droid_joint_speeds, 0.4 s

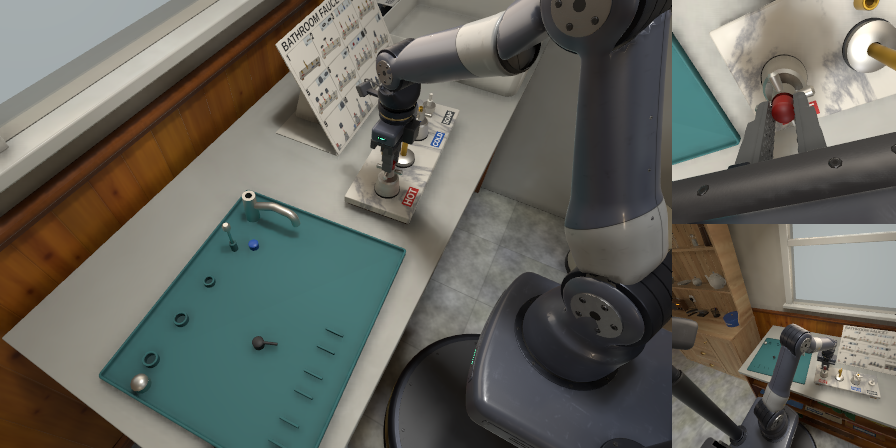R joints 24 37 87 0 57 -24, 475 -181 126, -1 1 -100, 1 -100 -1, 20. Torso joints 497. Base. Camera 250 404 749, 31 -50 -81, -86 -51 -2

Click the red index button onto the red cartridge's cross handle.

[0.00, -0.01, 0.02, 0.00, -0.01, 0.01, 0.68, 0.001, 0.000, 0.000, 0.000]
